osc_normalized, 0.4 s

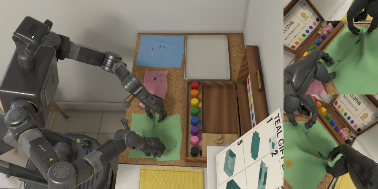R 566 -179 15, 1 0 -100, 92 39 1, 24, tips 15 28 123, 23 67 125, 6 67 125, -10 41 66, -21 39 60. L 563 10 15, 3 -1 -100, -96 29 -3, 26, tips 15 -26 124, 24 -67 125, 6 -67 125, -10 -40 66, -21 -39 60. Base. Camera 713 -1015 1433, -12 63 -77, 99 10 -8

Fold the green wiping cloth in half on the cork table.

[0.012, 0.004, -0.003, 0.000, 0.000, 0.000, 0.65, -0.006, 0.037, -0.003, 0.002, -0.025, -0.001, 0.000, -0.033, 0.003, 0.000, 0.000, 0.000, 0.000, 0.000, 0.000, 0.011, -0.004, 0.015, 0.000, 0.000, 0.000, 0.87, 0.004, -0.037, 0.001, 0.000, 0.032, 0.000, 0.000, 0.026, 0.000, 0.000, 0.000, 0.000, 0.000, 0.000, 0.000, 0.000, 0.000, 0.000]
